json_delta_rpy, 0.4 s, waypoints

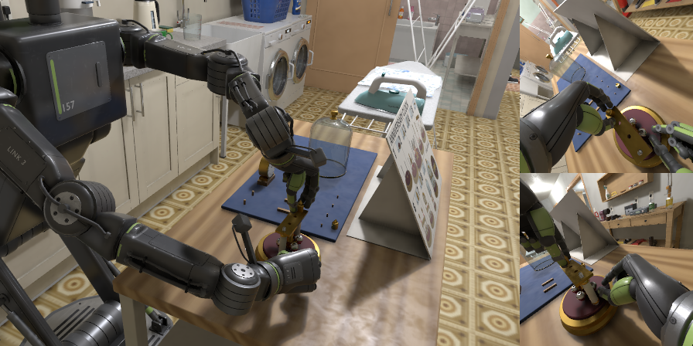R 636 -13 43, -25 80 -54, 88 42 21, 0, tips 18 38 124, 16 57 126, 6 44 75, -10 40 66, -21 39 59. L 603 67 115, 1 -1 -100, -30 -95 0, 19, tips 15 -30 125, 24 -64 126, 7 -64 126, -10 -40 66, -22 -39 59. Base. Camera 814 -677 596, -34 81 -47, 91 41 6

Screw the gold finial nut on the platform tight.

{"right": {"position": {"x": -2.4, "y": -1.8, "z": -12.6}, "rotation": {"roll": -1.0, "pitch": 0.1, "yaw": 0.0}, "grip": 0.10, "thumb": {"thumb_x": -18.2, "thumb_y": -12.0, "thumb_z": 1.0}, "index": {"index_x": -0.3, "index_y": 0.2, "index_z": 0.2}, "middle": {"middle_x": 0.0, "middle_y": 0.1, "middle_z": 0.0}, "ring": {"ring_x": -0.1, "ring_y": 0.8, "ring_z": -0.5}, "little": {"little_x": 0.2, "little_y": 0.0, "little_z": 0.0}}, "left": {"position": {"x": 2.3, "y": -0.7, "z": -1.3}, "rotation": {"roll": 0.0, "pitch": 0.1, "yaw": -0.2}, "thumb": {"thumb_x": 0.2, "thumb_y": -0.5, "thumb_z": -0.1}, "index": {"index_x": 0.0, "index_y": 0.1, "index_z": 0.0}, "middle": {"middle_x": 0.0, "middle_y": 0.1, "middle_z": 0.0}, "ring": {"ring_x": 0.0, "ring_y": -0.2, "ring_z": 0.6}, "little": {"little_x": 0.2, "little_y": -0.3, "little_z": -0.1}}, "base": {"forward": -0.1, "left": 0.0, "turn_left": 0.0}}
